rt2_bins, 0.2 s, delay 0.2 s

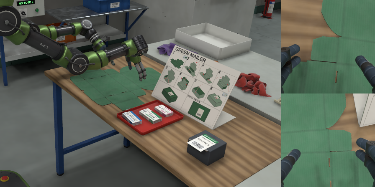R 799 -202 897, 31 8 -95, -9 -99 -12, 100, tips 0 -59 145, 12 58 147, -12 58 147. L 821 83 857, 44 -15 -89, -9 -99 12, 99, tips 0 59 146, 12 -58 147, -12 -58 147. Base. Camera -458 -1594 1748, 61 65 -46, 75 -65 7

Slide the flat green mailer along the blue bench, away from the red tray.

0 125 122 104 128 128 125 53 128 128 128 128 128 128 128 128 128 129 122 109 128 125 128 53 128 128 128 128 128 128 128 128 128 128 128 128
